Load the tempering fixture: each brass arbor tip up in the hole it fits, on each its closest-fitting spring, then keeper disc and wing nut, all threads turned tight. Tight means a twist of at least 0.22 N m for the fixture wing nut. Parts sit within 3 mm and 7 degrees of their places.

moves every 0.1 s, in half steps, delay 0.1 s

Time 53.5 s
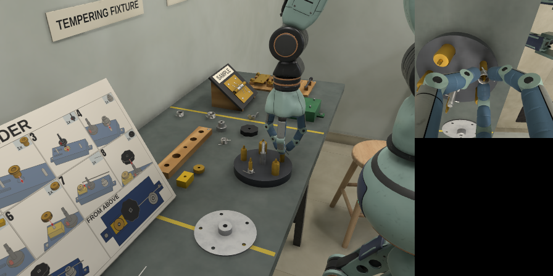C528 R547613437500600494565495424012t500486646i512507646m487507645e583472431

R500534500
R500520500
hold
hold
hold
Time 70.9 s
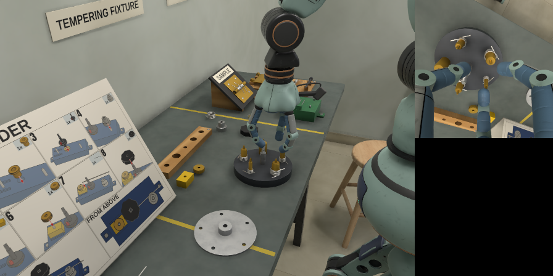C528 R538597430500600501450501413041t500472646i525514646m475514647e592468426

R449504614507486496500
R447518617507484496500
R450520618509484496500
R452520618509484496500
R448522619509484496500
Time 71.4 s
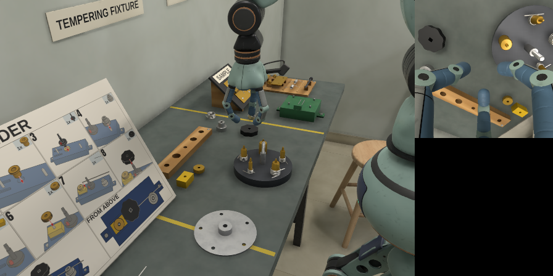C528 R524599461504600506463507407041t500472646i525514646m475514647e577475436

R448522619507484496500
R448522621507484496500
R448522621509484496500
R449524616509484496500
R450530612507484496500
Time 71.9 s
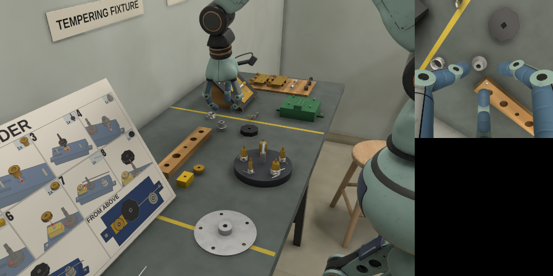C528 R512603489507599512476513404041t500472646i525514646m475514647e565485447

R457538600505486497500
R470544570506490499500
R483542537
R493526512
R499510502502498500500
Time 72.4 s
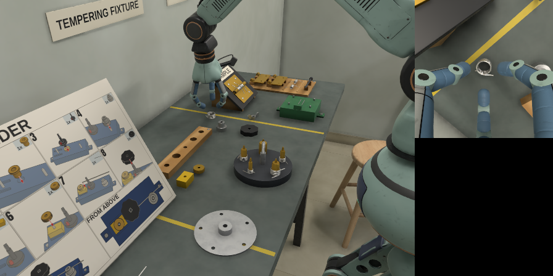C528 R503612511508598516486517403041t500472646i525514646m475514647e555500459

hold
hold
R498518500
R498534500500502500500t500505500i496498500m504498500
R498538500
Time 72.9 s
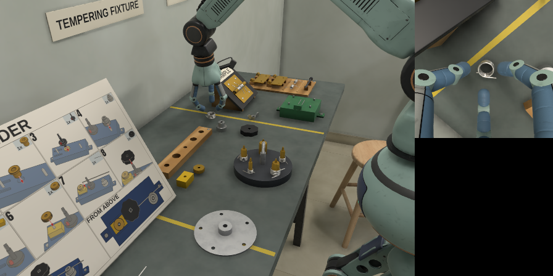C528 R503615512508598517487518403041t500472646i525514646m475514647e554502460

R498532500m504498500
R500520498499500502500t500502499i497498499m503498499
R500508498495500503500t500505498i493496497m507496497
R500502500491500504500t500502499i498499499m502499499
R500502500489500505500t500504499i496497498m505497498
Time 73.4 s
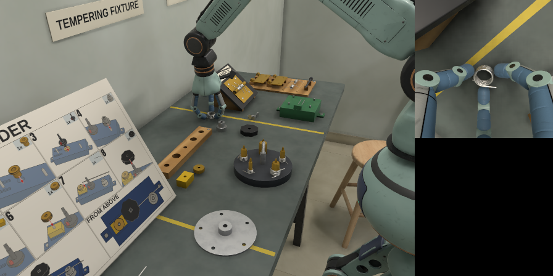C528 R502622512507599515486516402026t500479645i518511645m482510645e552506462

R500502500487500505500t500506498i493496497m507496497
R500502498487500505500i492495497m508495497
R500502498487500507500t500506498
R500502498489500507500m507496497
R500504500493500504500
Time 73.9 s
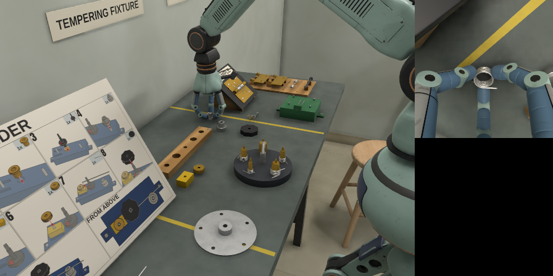C528 R502622511502600504486505401023t500480645i517509645m483509645e554506465

R500504500494500501500
hold
hold
R501480498
R502456493500506500500
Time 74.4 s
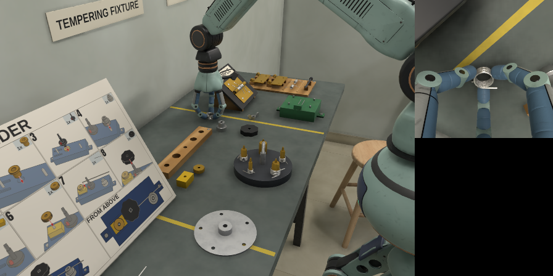C528 R502622511500600500485500401023t500480645i517509645m483509645e554507466

R513432472500526500500
R527424445500550500500
R542440421500572500500
R552464404500588500500
R554480397500596500500
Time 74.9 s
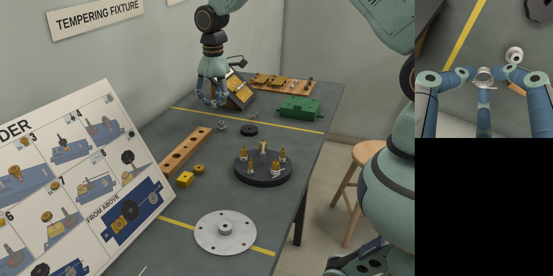C528 R507607500500600500453500412023t500480645i517509645m483509645e562492457

R556484395500598500500
R556486395498598499500
R556488395498598499500
R554488397498596500500
R555490399500596500500
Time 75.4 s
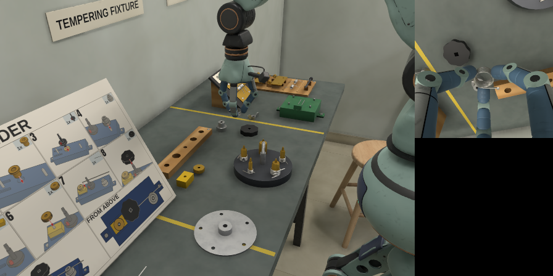C528 R522602472500600500402500482023t500480645i517509645m483509645e575478441

R553496402498592499500
R547506411498584500500
R534520438498560500500
R519528462498534499500
R506520484498514499500
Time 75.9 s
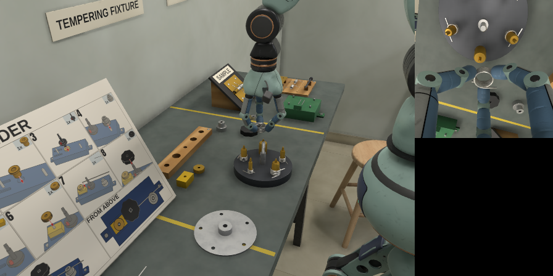C528 R536604448500600500419499558023t500480645i517509645m483509645e584471431

hold
R502502500
R502500500500500500500
R500500500
hold
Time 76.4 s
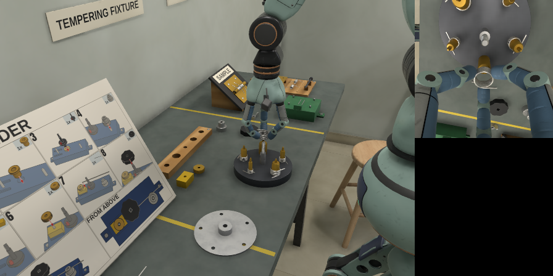C528 R536606447500600500421500561023t500480645i517509645m483509645e583472431

hold
R499502502500496500500
R499506502500492500500
R498514500500492500500
R500524500i492497497m508497497
R500532500
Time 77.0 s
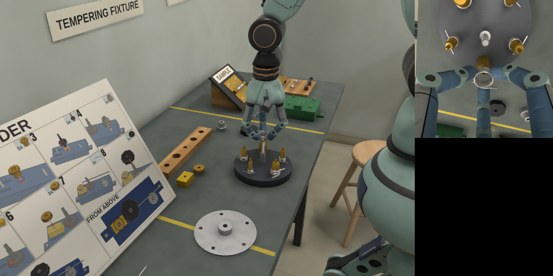C528 R536608447500600500418500557023t500480645i517509645m483509645e580473432

R500536500
R500536500
R500532500
R500520500
hold
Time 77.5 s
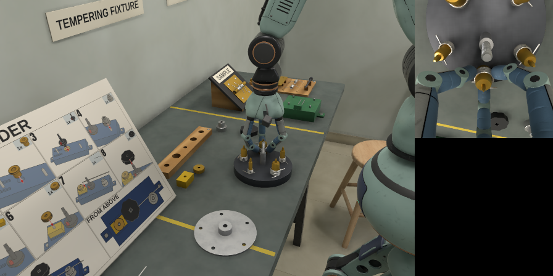C528 R536616447500600500418500557023t500481645i517510645m483510645e574476435

hold
Rt500504499i495497498m506497498
Rt500501499i498499499m502499499
Rt500499500i501500500m499501500
Rt500497500i502501500m498501500
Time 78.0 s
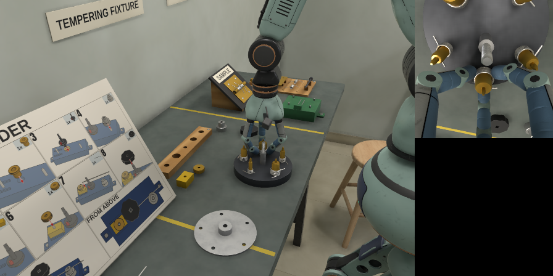C528 R536617447500600500418500557024t500480645i517510645m483510646e573477435

Rt500498500
hold
R500498500t500499500m499501500
R500476500t500498501i502501501m498501501
R500450500t500494501i505503501m495503501
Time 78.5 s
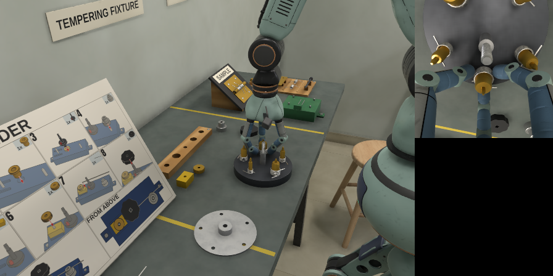C528 R536616447500600500418500557028t500478645i519511645m481511646e573477435

R499424494i505503501
R493414481i504502501
R479428450500498500500m498501500
R464456416500494498500
R454488394500492498500i501500500
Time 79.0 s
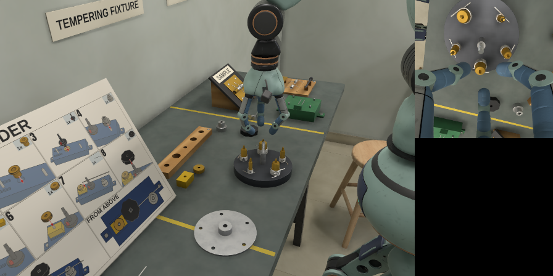C528 R532597436500600500417500556040t500472646i524514647m476514647e589469427

R451512382500492500500
R450524377498492500500
R450528379498492500500
R450528379498492500500
R451528381498490500500
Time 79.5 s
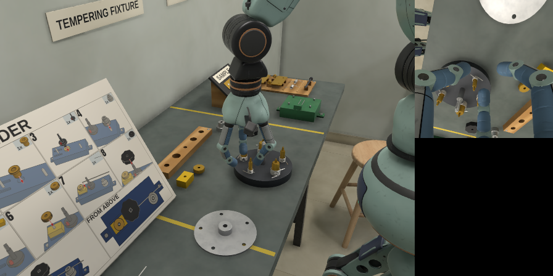C528 R518602405500600501413500549040t500472646i524514646m476514646e575474418

R454534384498492500500
R456542394498492500500
R468546426
R484544461
R496526485
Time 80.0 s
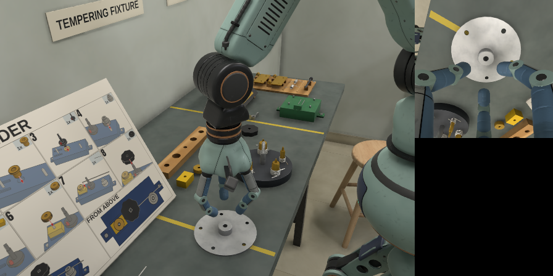C528 R509611382501600501410500544040t500472646i524514646m476514646e562482408

R499510496
R500502500498498500500
hold
hold
R500518500
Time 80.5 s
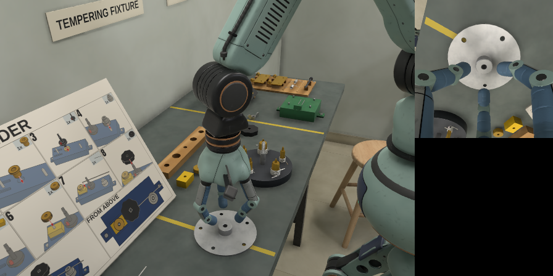C528 R509613381500600500410500544040t500472646i524514646m476514646e560484406

R500534498t500504500i496498500m504497500
R500540498
R500534498t500504500i496498500
R500520500t500504500i496498500m504498500
Rt500504500i496498500m504498500
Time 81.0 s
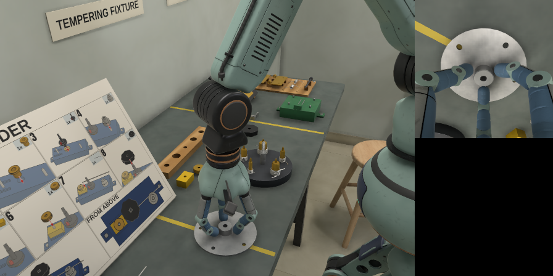C528 R509621381500600500410500544032t500476646i521512646m479512646e555488404

Rt500504500i496498500m504498500
Rt500504500i496498500m504498500
R500500500t500501500i499500500m501499500
Rt500506497i493496496m508495496
R500498500t500511495i486492492m515491492
R500480502t500515493i481489489m520489488
R503456505500498500500
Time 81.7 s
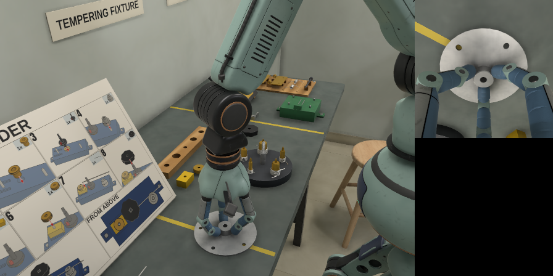C528 R509621381500600500410500544024t500480646i517510646m483510647e556488405

R512432524500488500500t500510495i488493494m513492493
R522422546500476500500t500511495m513492493
R535430574500460500500t500512495i486491493m515491492
R545448594500448500500t500514493i484490491m517490490
R549464603500444498500t500515493i483490490m518490490
